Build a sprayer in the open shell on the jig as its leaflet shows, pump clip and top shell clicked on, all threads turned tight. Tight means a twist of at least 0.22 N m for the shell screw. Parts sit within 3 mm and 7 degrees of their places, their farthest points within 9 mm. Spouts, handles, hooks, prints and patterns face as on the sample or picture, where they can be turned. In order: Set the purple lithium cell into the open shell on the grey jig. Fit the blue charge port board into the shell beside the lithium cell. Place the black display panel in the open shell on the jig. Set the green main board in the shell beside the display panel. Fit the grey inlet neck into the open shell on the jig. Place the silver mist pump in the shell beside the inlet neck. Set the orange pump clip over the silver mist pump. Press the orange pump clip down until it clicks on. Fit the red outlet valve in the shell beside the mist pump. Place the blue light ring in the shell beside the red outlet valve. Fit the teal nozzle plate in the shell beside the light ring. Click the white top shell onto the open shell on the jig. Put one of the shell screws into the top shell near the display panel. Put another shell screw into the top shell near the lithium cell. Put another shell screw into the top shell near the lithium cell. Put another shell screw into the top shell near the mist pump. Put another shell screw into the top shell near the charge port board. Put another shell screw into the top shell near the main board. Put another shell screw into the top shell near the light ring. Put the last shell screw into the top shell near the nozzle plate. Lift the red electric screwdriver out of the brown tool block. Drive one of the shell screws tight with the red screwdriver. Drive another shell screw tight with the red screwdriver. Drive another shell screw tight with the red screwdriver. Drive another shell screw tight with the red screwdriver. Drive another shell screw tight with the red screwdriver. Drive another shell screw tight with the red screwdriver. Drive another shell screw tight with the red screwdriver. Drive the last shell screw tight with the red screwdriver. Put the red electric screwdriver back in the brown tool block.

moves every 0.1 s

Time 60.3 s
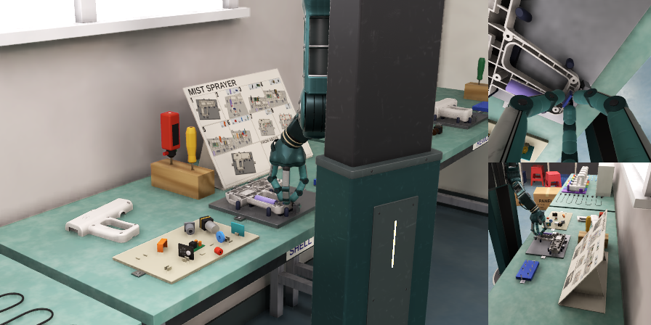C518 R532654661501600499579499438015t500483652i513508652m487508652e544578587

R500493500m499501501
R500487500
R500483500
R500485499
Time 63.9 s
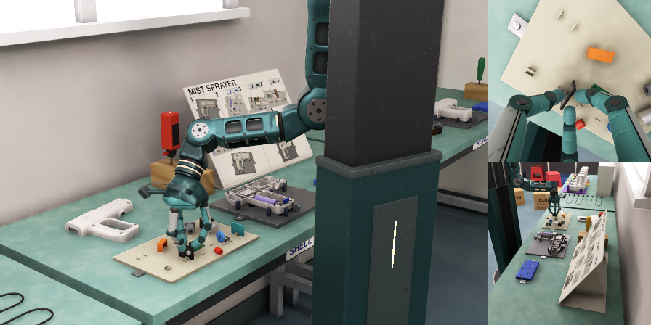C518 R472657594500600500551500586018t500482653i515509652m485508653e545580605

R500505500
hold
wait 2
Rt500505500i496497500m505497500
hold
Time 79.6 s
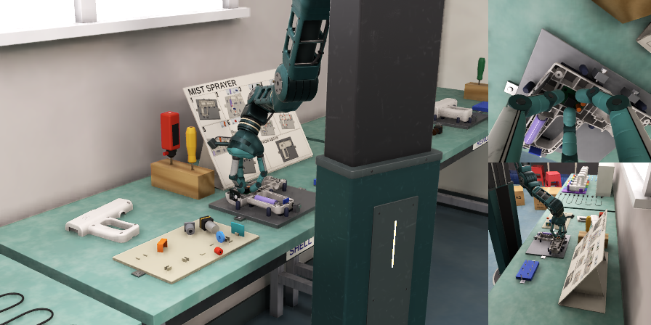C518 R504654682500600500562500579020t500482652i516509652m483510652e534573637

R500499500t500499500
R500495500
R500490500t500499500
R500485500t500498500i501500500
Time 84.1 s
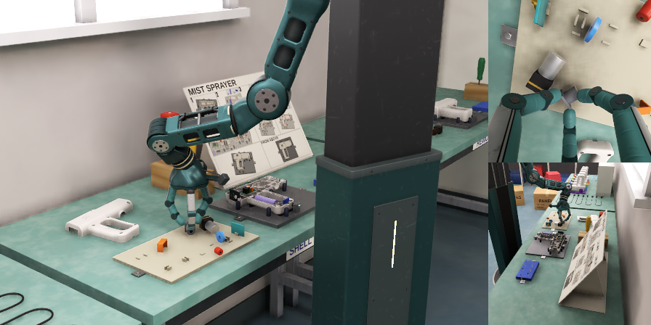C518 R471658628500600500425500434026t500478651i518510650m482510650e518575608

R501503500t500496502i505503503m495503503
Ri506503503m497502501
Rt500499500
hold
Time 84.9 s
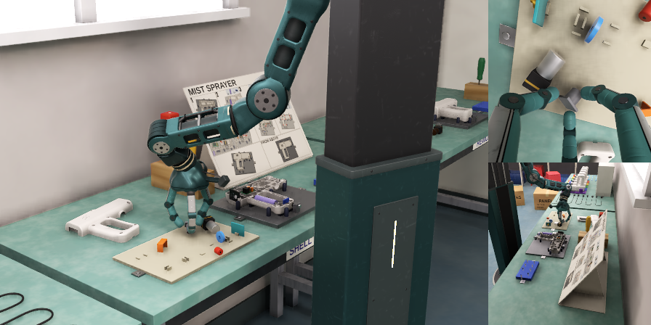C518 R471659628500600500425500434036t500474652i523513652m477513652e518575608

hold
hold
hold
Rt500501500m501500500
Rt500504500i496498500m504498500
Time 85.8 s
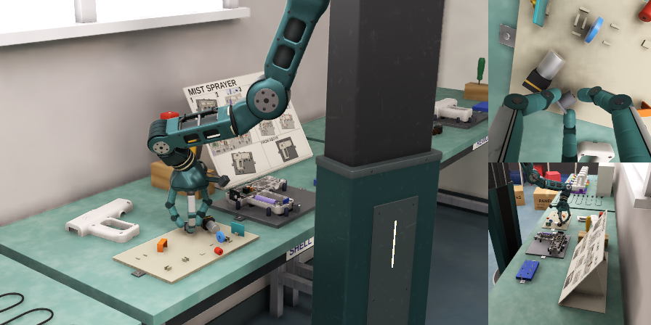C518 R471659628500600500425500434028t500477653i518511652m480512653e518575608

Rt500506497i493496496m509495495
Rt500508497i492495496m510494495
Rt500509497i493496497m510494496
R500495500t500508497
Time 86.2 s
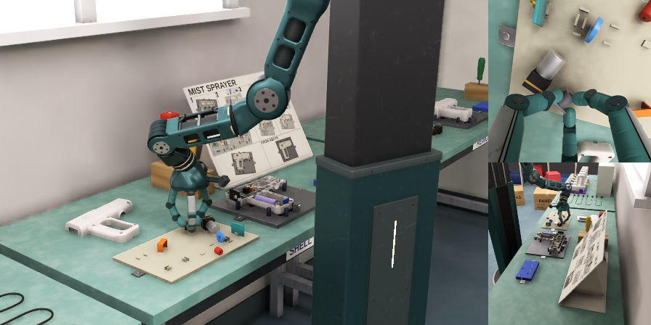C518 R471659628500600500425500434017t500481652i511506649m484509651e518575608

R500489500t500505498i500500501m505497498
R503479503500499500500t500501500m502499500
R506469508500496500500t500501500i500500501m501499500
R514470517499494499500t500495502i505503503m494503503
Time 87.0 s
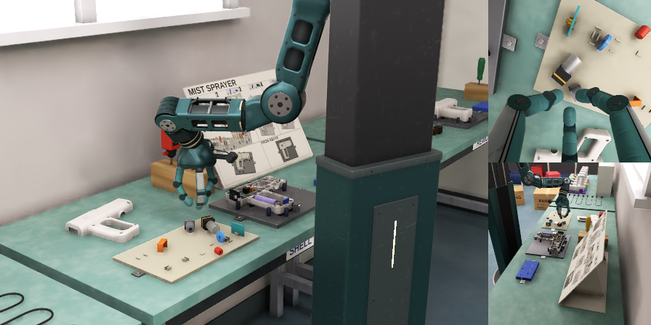C518 R475647634501600499429500429021t500481652i516509652m483510653e526578609

R496503499500501500500t500497500i503502500m498501500
R493506499500503500500t500492500i507504500m493504500
R491508500500504500500t500487500i511507500m489507500
R491508500501504501500t500488500i511506500m489506500
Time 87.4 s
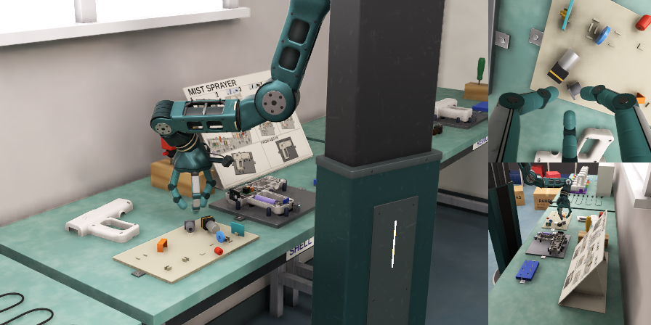C518 R472649633501600499427500432041t500471652i524514652m475514653e522577609

R491508500501503501500
R490508499501503500500
R490508499500504500500
R491509500500504501500
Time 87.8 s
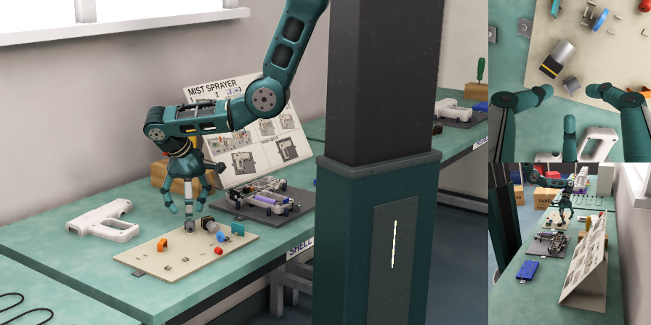C518 R468653633500600500423500436052t500466652i530517652m471517653e517575610

R495510500
R498510500
R500509500
R501508500
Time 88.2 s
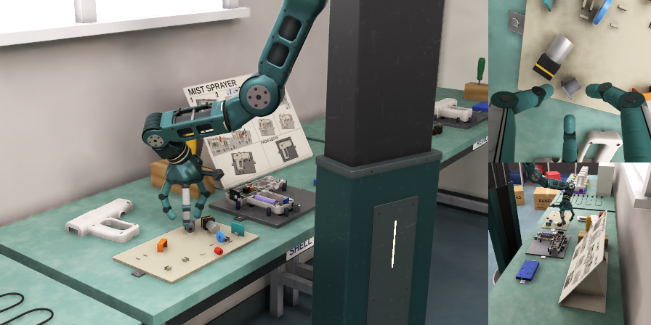C518 R467657633500600500423500437052t500466652i530517652m470517653e514574610

R500507500
R500506500
R500504500
hold
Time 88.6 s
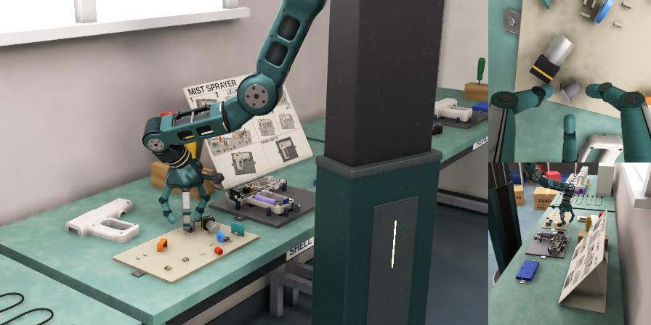C518 R467659633500600500422500437052t500466652i530517652m470517653e513574611

hold
hold
R502500499t500505500i496497500m505497500
R504500499t500511500i491495500m510494500
R505500498500499500500t500512500i490494500m511494500
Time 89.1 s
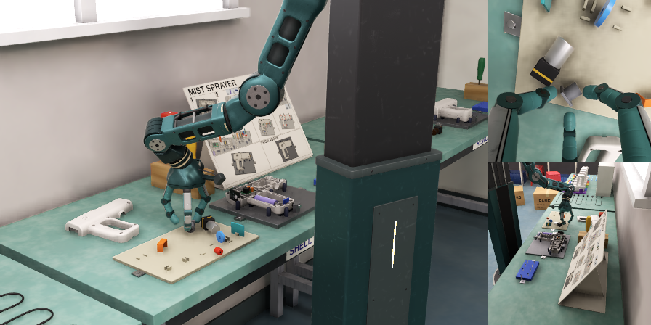C518 R469659633500600500423500437037t500474652i524514652m477513653e514574610

R504500498t500510500i490494500m506496500
R505500497500499500500t500502499i496498498m504498498
R505500498500499499500t500505497i493496496m506496496
Rt500508496i490494495m509495495
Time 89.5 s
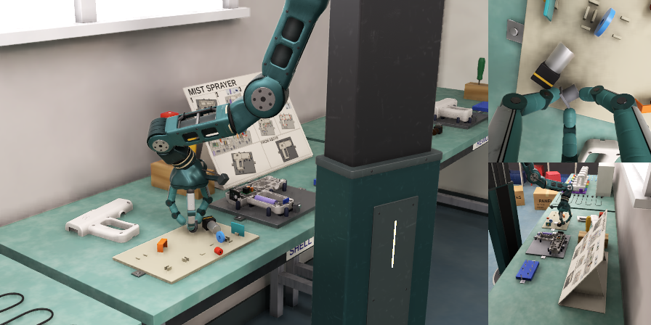C518 R470659632500600500424500435027t500477652i520512652m484509650e516575610

R500500500i491495496
Rt500509497i491494496m505497498
R500499500m503498499
R500494500
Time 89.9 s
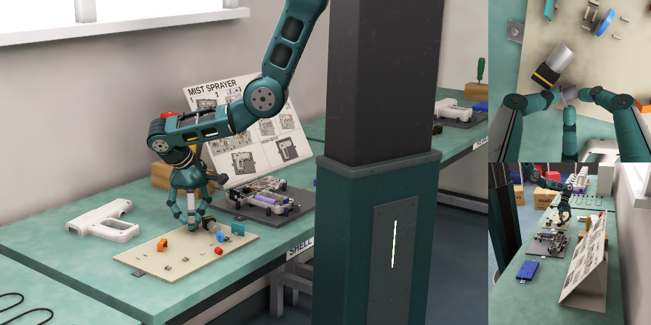C518 R470659632500600500424500435022t500478652i519511651m489506648e516575610

R501487500
R503476503500498500500
R508469509500495500500i492494497
R520470524499492499500
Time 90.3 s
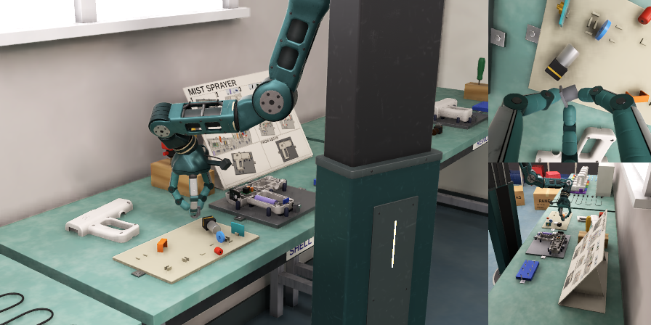C518 R472649634500600500427500432022t500478652i519511652m489506648e521576609

R532477537499489498500
R540486546498486497500
R542493549498484497500
R542498550499483497500
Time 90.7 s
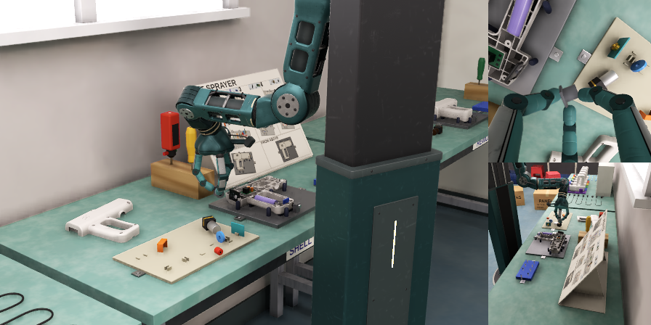C518 R488643653504600497441500419021t500478652i519511652m489506648e532579610

R542500549499483497500
R542501548498482497500
R542501549498482497500i492494496m502498499
R541500550499482498500i492494496m502498499
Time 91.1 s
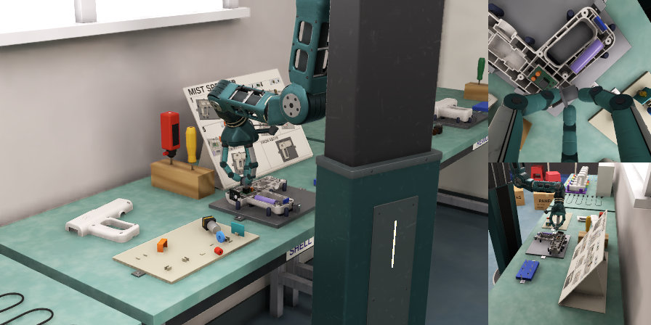C518 R505643673509599495463498407021t500478652i519511652m489506648e538579611

R541500550499484498500i492494496m502498499
R541501549498485498500i492494496m501498499
R539503546498487498500i493494496m501498499
R530509537499490499500i493494496m501498499
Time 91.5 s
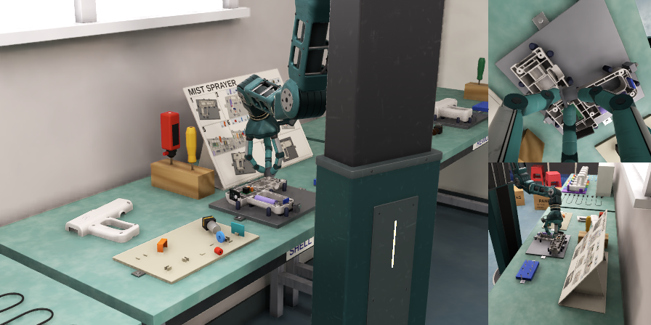C518 R520644693512599493482496402021t500478652i519511652m489506648e538578618

R521515525500494500500i493494496m501497499
R510515513501497500500i493494497m501497499
R503512504i493494497m501497499
Ri493493497m501497499
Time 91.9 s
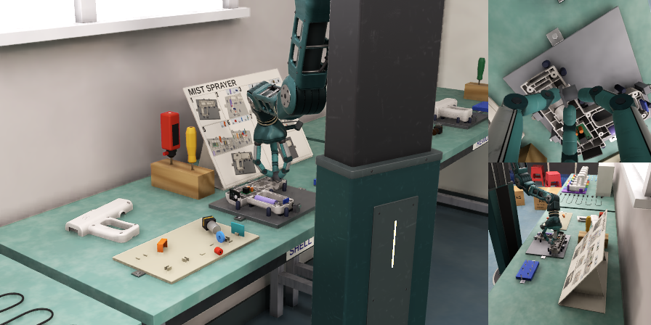C518 R524650698512599494486496401021t500478652i519511652m489506648e538577623

R499502499500500500500i493493496m501497499
Ri493493496m501497499
Ri493493496m501497499
Ri493493497m501497499
R500501499500497501500i494493497m501497499
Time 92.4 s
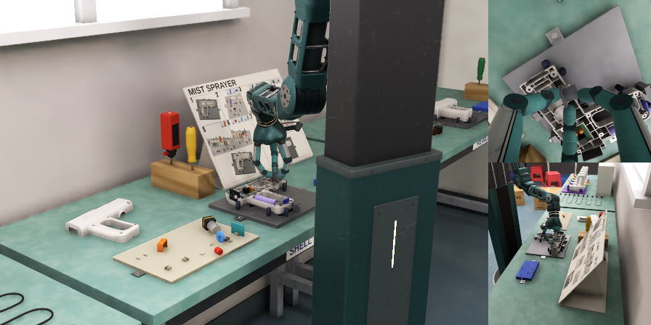C518 R524650697512599494486496401021t500478652i519511652m489506648e537577623

R499501498500494503500i494493497m501497499
R499501497500492503500i493493497m501496499
R499500497500492503500i493493497m501496499
R499500498500492504500i494493496m501496499
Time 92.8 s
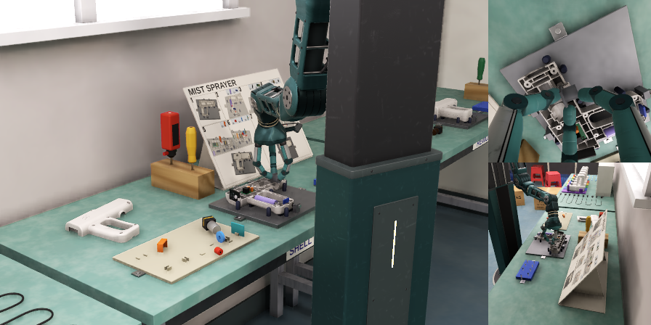C518 R524650696509599495496495400021t500478652i519511652m489506648e539578621

R499501498500493504500i494493496m501496499
Rt500509497i494493497m501496499
R499502500i494493497m501496499
Ri494493497m501496499
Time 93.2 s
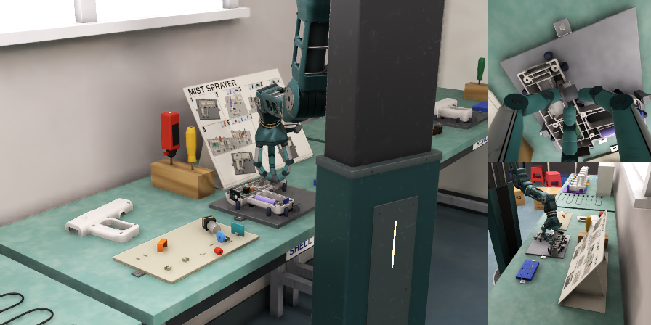C518 R523651696506600495502495400021t500478652i519511652m489506648e540578620

R499502501t500508496i494492496m501496498
R500501500t500506497i497495498m498499500
R501501500i497495498m497499500
R501501499i497495498m498498500
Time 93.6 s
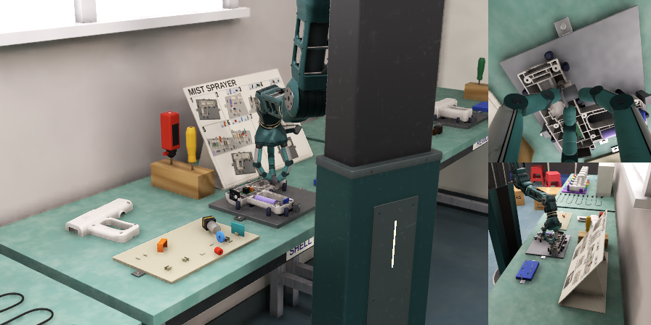C518 R523651696506600495502495400022t500478652i520511652m488507649e540578620

Ri497495498m499498500
R500502499t500505498i495494498m500500501
R500503500i495493497
Ri495494497
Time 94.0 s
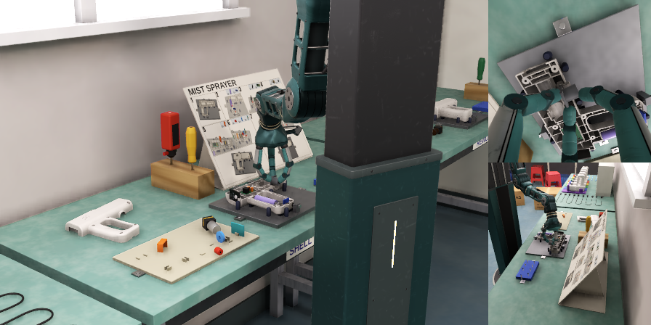C518 R523652696506600495502495400023t500479652i520512652m488507649e540578620

Ri495494497
Ri495494498
Rt500506498i495493498
Ri495493497m501499499
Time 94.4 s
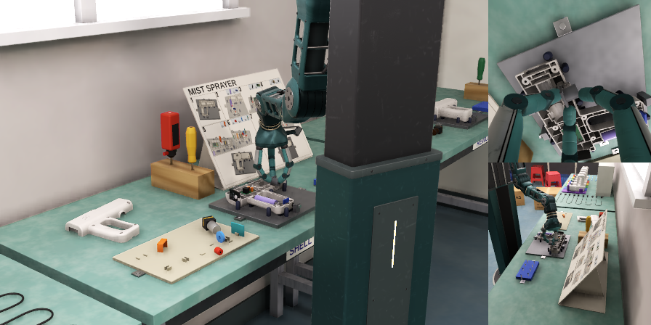C518 R523652696506600495502495400023t500479652i520512652m488507650e540578620

R499502500i494493497
R499504500i494493496
R500505500i494493497
Ri494493497
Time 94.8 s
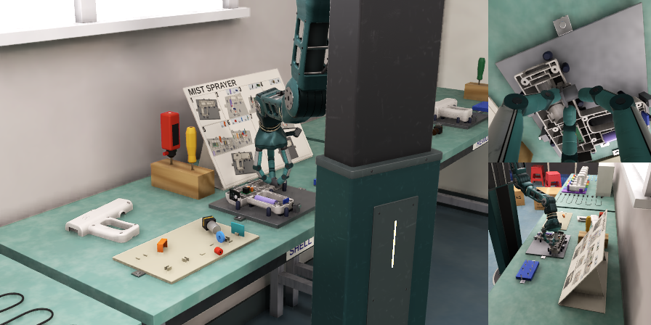C518 R523653696506600495502495400022t500478652i520511652m488507649e540578620

R500502500i495493497
Rt500507497i494492496m501499499
R500500500i494492496
Ri494492496m502499499
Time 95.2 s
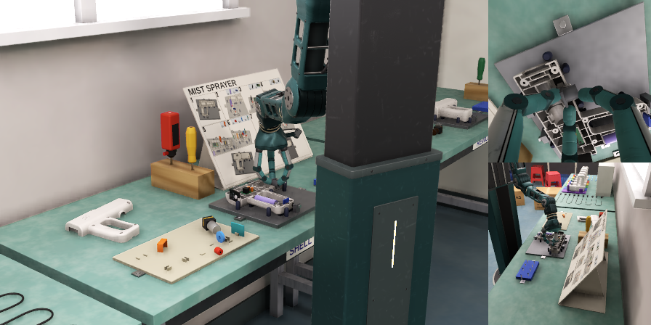C518 R523654696506600495502495400022t500478652i519511652m489507649e539578620

Rt500505498i495494498m501499500
Rt500502499i498498499m501500500
Rt500499500i501500500m499500500
Rt500499500i501501500m498501500
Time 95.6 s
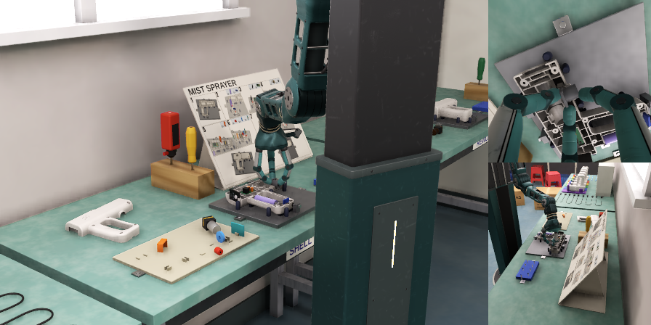C518 R523654696506600495502495400023t500477652i520512652m489507649e539578620

Rt500498500i501501500
Rt500498500i502501500m497502500
Rt500498500
hold
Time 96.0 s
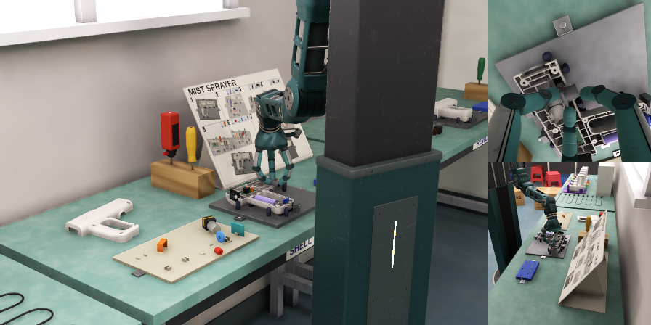C518 R523654696506600495502495400028t500475652i522513652m486508649e540578620

R500499500i499500500
R500495500
R500491500m496502502
R500486500t500499500i501500500m494503502
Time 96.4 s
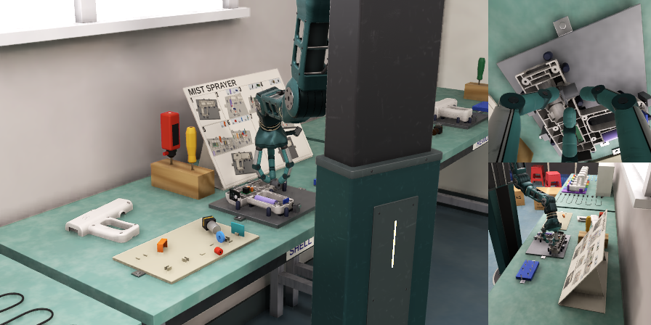C518 R523652696506600495502495400029t500474652i522513652m484509649e540578620

R500484500m494504503
R500488500
Rm497502501
hold
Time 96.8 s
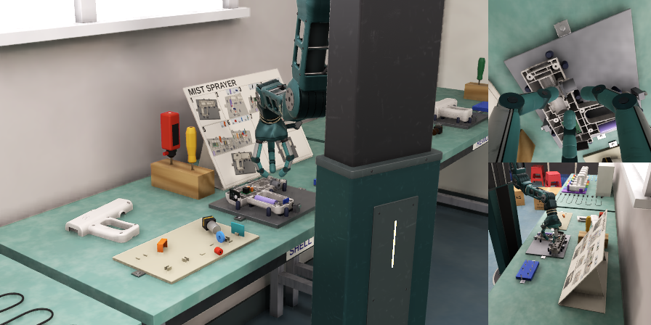C518 R523647696506600495502495400036t500474652i523513652m478513652e540578619

hold
R493497491500499500500t500498500i502501500m497501500
R485494480500498500500
R476493466500496501500
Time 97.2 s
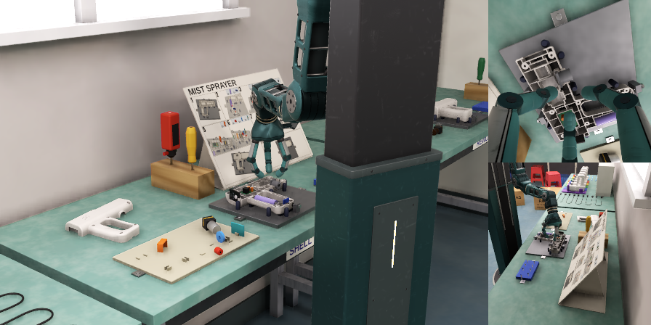C518 R520646691506600496504495400040t500472652i524514652m475514652e540579616

R469494456501495502500
R465496450501494502500
R463498449501493502500
R463499448500493502500
